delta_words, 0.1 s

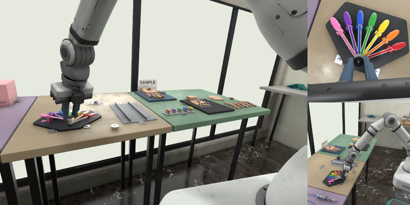R -273 212 511, -29 93 24, 64 0 77, 21. Camera 1060, 2 28 96, 100 -7 0

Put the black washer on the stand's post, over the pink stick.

R down 8 close 6
